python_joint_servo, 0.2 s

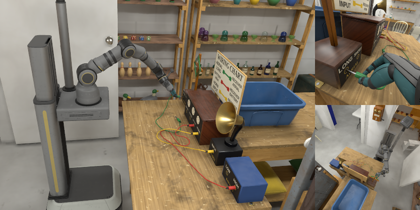R joints -9 52 22 83 100 -67 -5, 606 87 52, 59 -2 -81, -3 -100 0, 3, tips 14 28 105, 13 49 105, 6 38 53. Torso joints 521. Base. Camera 171 -1448 847, 18 86 -48, 98 -17 6
arm.servo_j([-0.150, 0.916, 0.391, 1.451, 1.750, -1.162, -0.090])
arm.gripper.move(0.003)
arm.move_thumb(0.014, 0.028, 0.105)
arm.move_index(0.013, 0.049, 0.105)
arm.move_middle(0.006, 0.038, 0.053)
torso.move(0.521)
base.move(0.000, 0.000, 0.000)

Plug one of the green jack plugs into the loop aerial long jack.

arm.servo_j([-0.151, 0.934, 0.390, 1.414, 1.752, -1.163, -0.111])
arm.gripper.move(0.000)
arm.move_thumb(0.015, 0.040, 0.101)
arm.move_index(0.015, 0.038, 0.101)
arm.move_middle(0.006, 0.038, 0.052)
